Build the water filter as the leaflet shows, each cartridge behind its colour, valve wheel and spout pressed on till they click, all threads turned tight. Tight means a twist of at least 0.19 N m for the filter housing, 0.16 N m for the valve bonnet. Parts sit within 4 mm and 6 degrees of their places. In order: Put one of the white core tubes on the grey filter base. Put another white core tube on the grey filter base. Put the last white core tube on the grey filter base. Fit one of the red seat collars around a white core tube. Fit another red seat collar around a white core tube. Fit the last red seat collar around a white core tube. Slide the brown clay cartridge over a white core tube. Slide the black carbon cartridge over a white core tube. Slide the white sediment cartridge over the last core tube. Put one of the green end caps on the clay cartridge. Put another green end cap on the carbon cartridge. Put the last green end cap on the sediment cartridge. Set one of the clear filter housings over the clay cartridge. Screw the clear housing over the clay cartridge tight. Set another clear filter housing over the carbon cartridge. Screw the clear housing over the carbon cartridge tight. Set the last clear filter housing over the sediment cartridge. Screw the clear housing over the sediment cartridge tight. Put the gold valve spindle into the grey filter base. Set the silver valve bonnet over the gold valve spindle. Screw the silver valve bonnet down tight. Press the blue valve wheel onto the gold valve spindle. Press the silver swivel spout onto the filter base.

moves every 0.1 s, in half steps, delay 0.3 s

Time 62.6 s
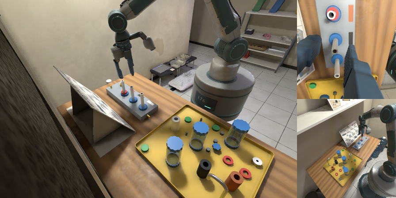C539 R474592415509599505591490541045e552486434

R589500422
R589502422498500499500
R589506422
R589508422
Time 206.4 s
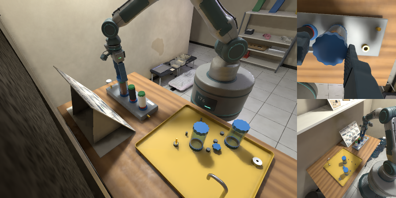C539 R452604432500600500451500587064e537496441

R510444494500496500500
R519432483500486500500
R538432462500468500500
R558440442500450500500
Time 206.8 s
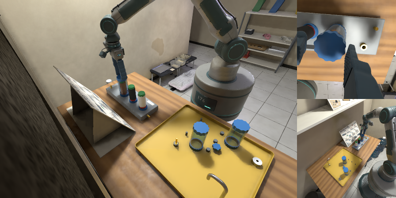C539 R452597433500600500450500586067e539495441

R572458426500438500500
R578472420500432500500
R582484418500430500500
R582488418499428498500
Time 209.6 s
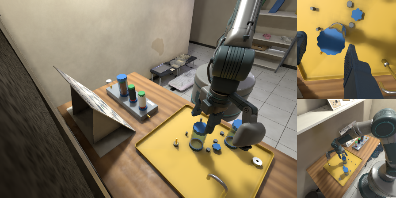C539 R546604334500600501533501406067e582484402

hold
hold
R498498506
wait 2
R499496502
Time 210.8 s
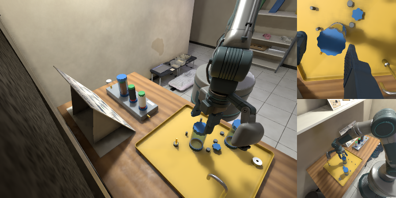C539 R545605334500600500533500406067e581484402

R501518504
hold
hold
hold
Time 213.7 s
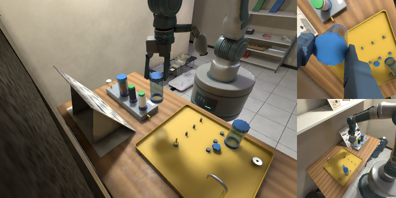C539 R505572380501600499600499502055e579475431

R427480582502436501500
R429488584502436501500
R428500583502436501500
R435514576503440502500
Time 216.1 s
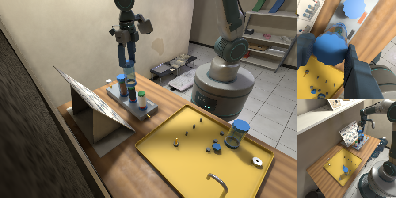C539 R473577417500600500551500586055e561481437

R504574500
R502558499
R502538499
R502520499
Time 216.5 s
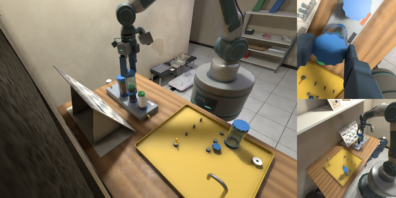C539 R473593417500600500552500586055e555484436

R504514500
hold
hold
R502498499
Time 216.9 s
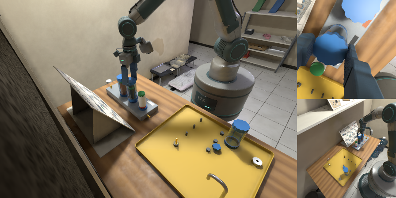C539 R473601416500600500552500586055e552486435

hold
R502498499499502498500
R505498497500522500500
R510496494500550500500
R514496486500582500500
R517496480500606500500
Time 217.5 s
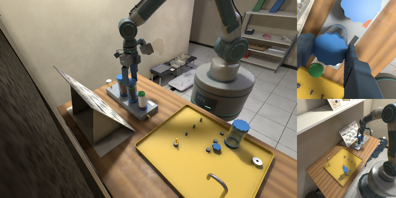C539 R473601417500600499553500585055e552486435

R514496475500618500500
R508496473498622499500
R502496471498620499500
R498496472498620500500
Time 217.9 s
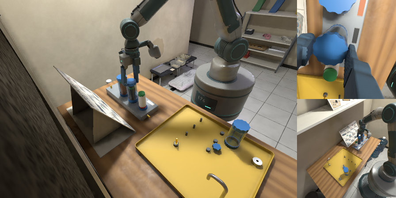C539 R476602413500600500593500538055e554485434

R492496475496620501500
R487496477496620501500
R480496482497620502500
R478496485499622501500
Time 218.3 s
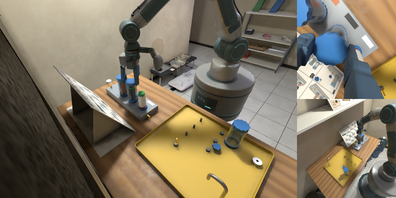C539 R476602407501600501588500453055e553486431

R476496493498622503500
R475496498499620504500
R476496504500620502500
R477496509500620502500
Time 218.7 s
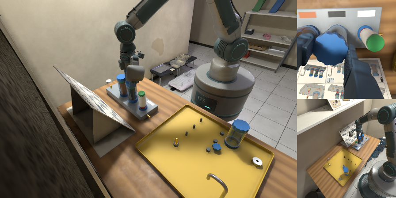C539 R471602404501600500520500402055e549489429

R480496515501620502500
R484496519501622502500
R488496522501622501500
R494496524502620501500
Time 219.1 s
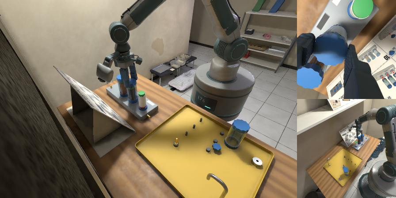C539 R465602405501600499438500422055e546491430

R501496526502620501500
R506496527502622500500
R512496525502622500500
R517496522502618499500
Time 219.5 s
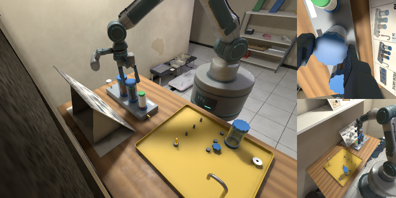C539 R463602411500600499400500497055e545491432

R518496515502600499500
R516496509501576499500
R510496503501542498500
R504496500501516498500
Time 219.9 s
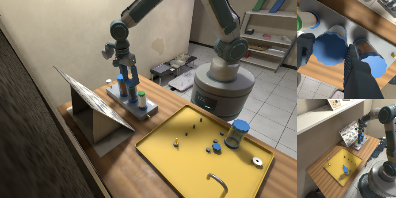C539 R465602416499600499433500574055e547489435

hold
hold
R501496498500500500510
R500496500500496500508
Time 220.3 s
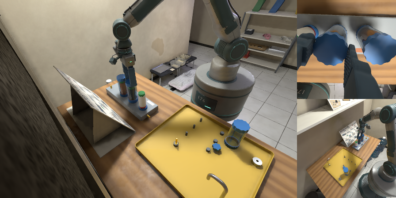C539 R467602417500600500454500589055e547489435

R494496499500474500500
R491496495500448500500
R487498487500416500500
R484496478500392500500
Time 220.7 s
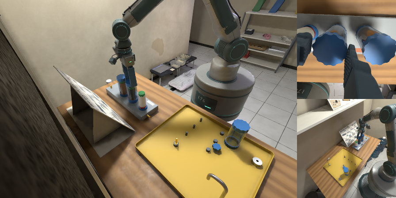C539 R466602417500600500448500586065e547489435

R487498471500382500500
R495498468500380500500
R502496468498380501500
R509496469498380502500
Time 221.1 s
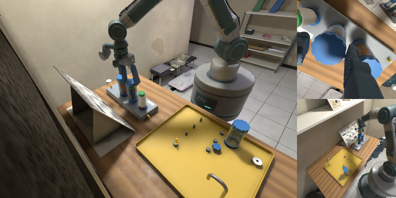C539 R462602413501600500405501531063e544492433

R516498472498380502500
R522496474500378500500
R526496478500380500500
R530498485500380500500
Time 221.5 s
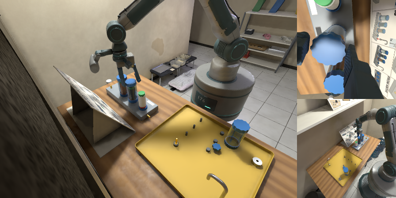C539 R464602407500600500415500447063e545492430

R533498493499380498500
R535496498499380498500
R535496504500380500500
R533498511500380500500
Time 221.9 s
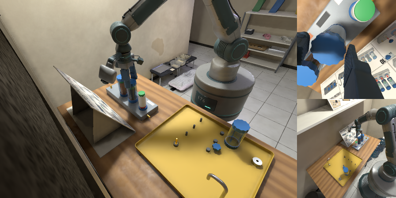C539 R469602403500600500487500401063e548490429

R530498518501380498500
R525498524501380498500
R518496528500380500500
R513496530500380500500
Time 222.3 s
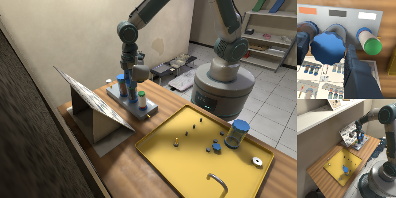C539 R475602405499600500568500426063e553486430

R506498532501380497500
R499498531502380500500
R490498530502380500500
R486496527502380501500
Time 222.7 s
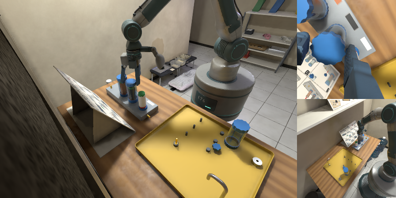C539 R478602411500600499600500504063e555485433

R479496523500380500500
R476498519500382500500
R478498511501402502500
R486498504501428502500
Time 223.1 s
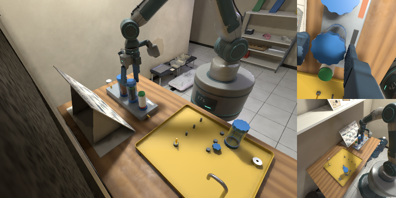C539 R474602417500600499561501579063e553486435

R494496500501462502500
hold
hold
R504498500500500500500
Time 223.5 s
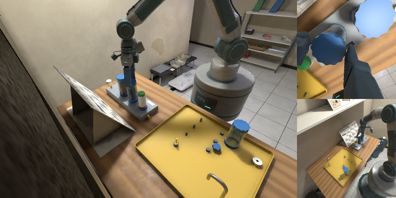C539 R470602418500600499511501599063e550487436

hold
hold
R502498498502500500482
R501498494
hold
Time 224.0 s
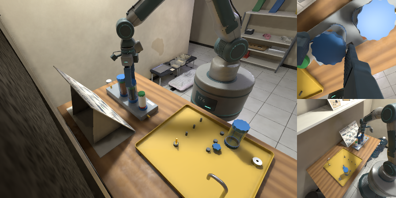C539 R470602418500600499510501600063e550487436

R504498500500506502500
R508498499500526502500
R514498497500552500500
R521498492500584500500
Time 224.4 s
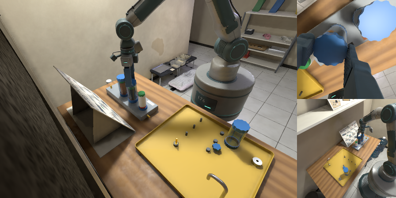C539 R470602418500600500511500599055e550487435

R526498488500608500500
R524498482500618500500
R520498477497620500500
R514498473497620500500
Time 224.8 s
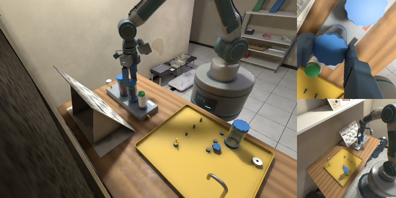C539 R474602416500600500562500579055e553486435

R510498471497620501500
R503498472498620501500
R497498472498620502500
R491498473496620503500
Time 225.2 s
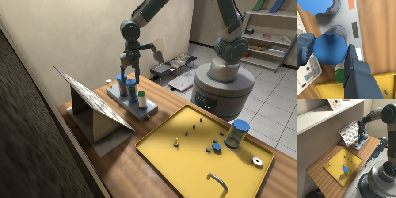C539 R477602411501600501600499503055e554485433

R486498478497620503500
R480498482498620504500
R477498487500620503500
R474498492501620503500
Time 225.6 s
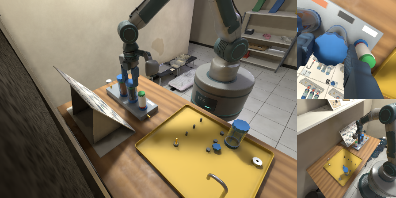C539 R475602406501600500567499425055e552487430

R473498498501622502500
R475498506502622502500
R477498511502620502500
R481498516503620503500
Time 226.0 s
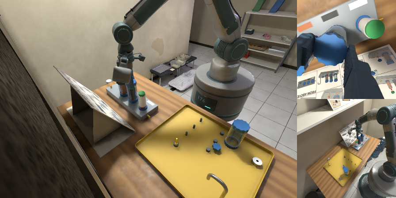C539 R469602404501600499485499401055e548490429

R483498521504620502500
R489498526503620500500
R493498526503614499500
R499498521503588499500
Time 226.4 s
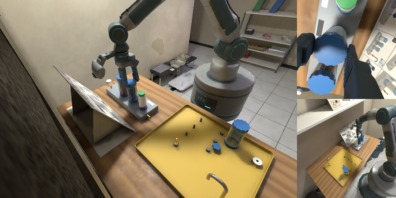C539 R464602407500600499414499448055e545492431

R502496514502558500500
R504496510502542500500
R505496510502540500500
R506496509502540500500
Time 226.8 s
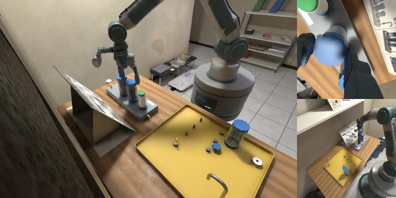C539 R463603411499600499401500511055e545492432

R507496511500544500500
R511498515500572500500
R517498519500598500500
R519498516500594500500
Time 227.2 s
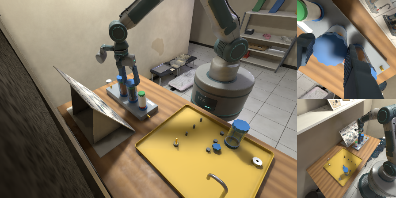C539 R463603413499600499408500540055e545491433

R515498510501570499500
R511498506501538498500
R506496501501514498500
hold
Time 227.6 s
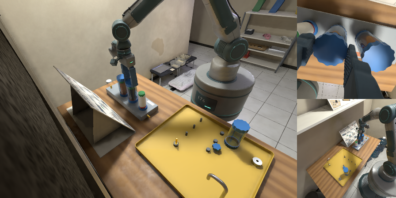C539 R466603417499600500449500586055e547489435

hold
hold
hold
hold
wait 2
